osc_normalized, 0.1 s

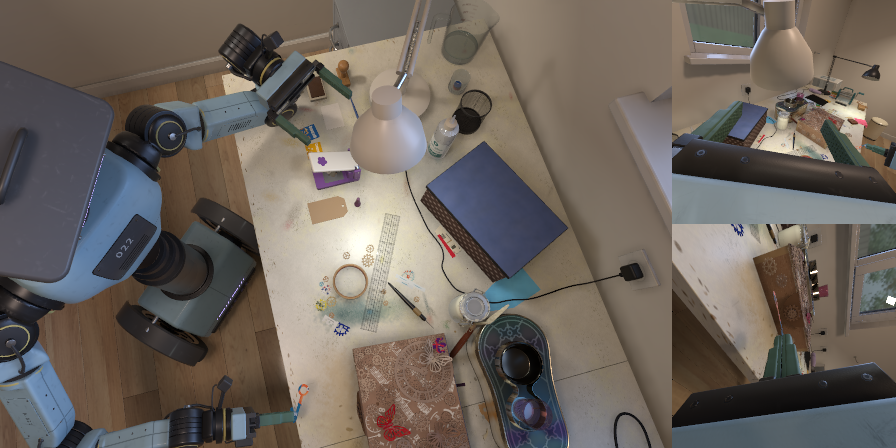R 560 -127 82, 79 55 -26, 21 14 97, 0. L 346 400 374, 98 -16 -7, -16 -98 -7, 110. Camera 573 52 1099, -14 23 -96, 86 51 0

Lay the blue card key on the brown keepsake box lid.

[0.063, 0.079, 0.082, -0.048, 0.069, -0.001, 0.98, 0.000, 0.000, 0.000, 0.000, 0.000, 0.000, -1.00]
